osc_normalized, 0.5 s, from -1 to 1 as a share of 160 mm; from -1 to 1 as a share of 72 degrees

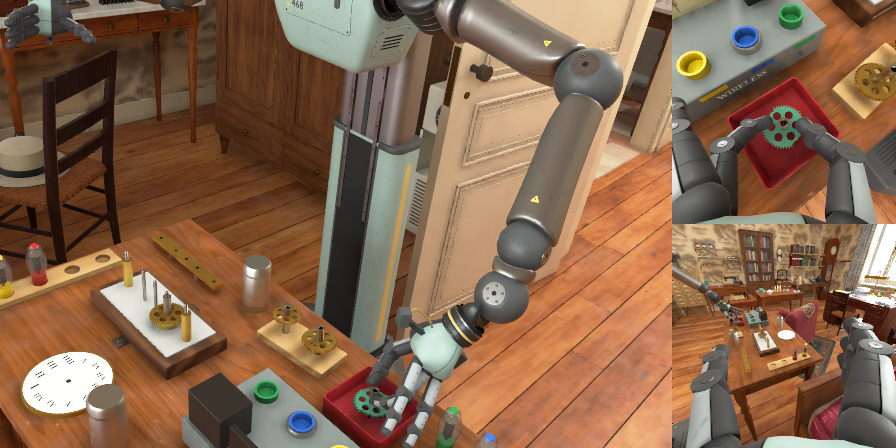R 536 -345 358, 41 91 -7, 91 -40 8, 126, tips 0 -75 145, 23 74 147, 0 74 147, -23 74 147. L 483 562 61, 55 -39 -74, -61 -79 -4, 26, tips 0 23 145, 23 -102 129, 0 -21 147, -23 -103 129. Base. Camera 1090 978 791, -64 -57 -52, -71 70 10

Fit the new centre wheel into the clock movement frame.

[-0.002, 0.000, 0.001, 0.000, 0.000, 0.000, -1.00, 0.000, 0.000, 0.000, 0.000, 0.000, 0.000, 0.000, 0.000, 0.000, 0.000, 0.000, 0.000, -0.125, -0.469, 0.173, -0.039, -0.017, -0.110, 0.54, 0.000, 0.008, 0.001, 0.000, 0.000, 0.000, 0.000, -0.009, 0.000, 0.000, 0.000, 0.000, 0.000, 0.000, 0.000]
